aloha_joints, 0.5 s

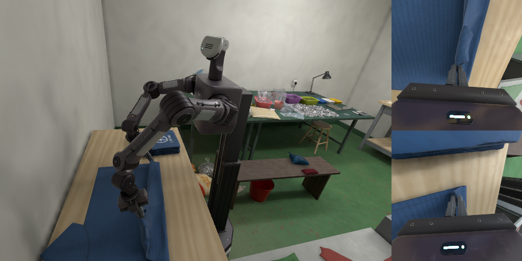R joints 80 16 -120 73 -72 25 55, 387 -116 53, -49 -1 -87, -87 -1 49, 4. L joints -66 146 15 88 -40 34 48, 445 374 120, -27 0 -96, -96 -2 27, 4. Torso joints 830. Base. Camera 422 980 852, -25 -85 -46, -97 24 9
[-1.150, 2.552, 0.259, 1.528, -0.704, 0.588, 0.842, 0.03, 1.397, 0.274, -2.099, 1.269, -1.259, 0.431, 0.961, 0.04, 0.830, 0.000, 0.000, 0.000]

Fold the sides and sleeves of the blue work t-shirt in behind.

[-1.146, 2.555, 0.252, 1.532, -0.694, 0.590, 0.850, 0.00, 1.392, 0.242, -2.120, 1.211, -1.266, 0.475, 0.931, 0.00, 0.829, 0.000, 0.000, 0.000]
